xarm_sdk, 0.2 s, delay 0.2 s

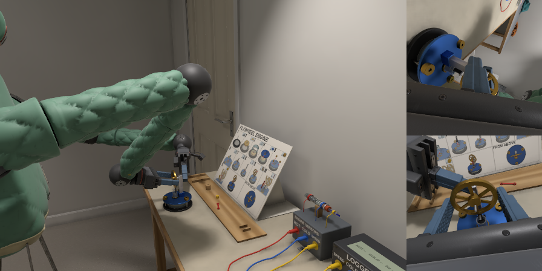R 617 176 119, 96 -5 -27, -5 -100 -1, 71. L 671 182 108, -28 -84 -46, -15 -44 89, 0. Base. Camera 278 -965 615, 37 89 -26, 92 -40 -5
right.set_servo_cartesian([617.0, 175.6, 119.4, -178.4, -74.4, -4.6])
right.set_gripper_position(550)
left.set_servo_cartesian([670.9, 182.5, 107.8, 117.7, 0.0, -18.6])
left.set_gripper_position(0)
base.move(0.0, 0.0, 0.0)

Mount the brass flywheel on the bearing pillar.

right.set_servo_cartesian([627.9, 174.7, 120.1, -178.3, -74.4, -4.6])
right.set_gripper_position(473)
left.set_servo_cartesian([670.9, 182.5, 107.9, 117.8, 0.0, -18.6])
base.move(-0.1, 0.0, 0.0)
